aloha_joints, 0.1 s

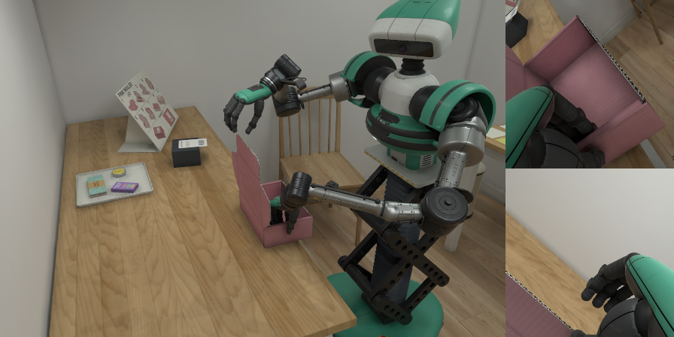R joints 72 27 -46 110 31 -90 44, 567 -48 1164, 36 5 -93, 92 17 36, 34, tips 15 23 124, 21 71 125, 4 72 125, -12 72 121, -27 74 109. L joints 57 39 -53 88 92 -77 -58, 492 108 902, 1 0 -100, 6 100 0, 3, tips 15 -35 124, 21 -53 126, 4 -54 125, -12 -54 120, -27 -52 109. Torso joints 281. Base. Camera 907 963 1605, -30 -83 -47, -93 36 -2
[0.988, 0.687, -0.927, 1.537, 1.598, -1.347, -1.012, 0.03, 0.015, -0.035, 0.124, 0.021, -0.053, 0.126, 0.004, -0.054, 0.125, -0.012, -0.054, 0.120, -0.027, -0.052, 0.109, 1.261, 0.466, -0.802, 1.919, 0.536, -1.570, 0.767, 0.35, 0.015, 0.023, 0.124, 0.021, 0.071, 0.125, 0.004, 0.072, 0.125, -0.012, 0.072, 0.121, -0.027, 0.074, 0.109, 0.281, 0.000, 0.000, 0.000]

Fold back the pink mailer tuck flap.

[0.988, 0.686, -0.927, 1.534, 1.597, -1.346, -1.015, 0.00, 0.018, -0.072, 0.105, 0.018, -0.027, 0.112, 0.004, -0.047, 0.121, -0.012, -0.053, 0.119, -0.027, -0.051, 0.109, 1.255, 0.470, -0.803, 1.922, 0.534, -1.560, 0.765, 0.35, 0.015, 0.023, 0.124, 0.021, 0.071, 0.125, 0.004, 0.072, 0.125, -0.012, 0.072, 0.121, -0.027, 0.073, 0.109, 0.281, 0.000, 0.000, 0.000]
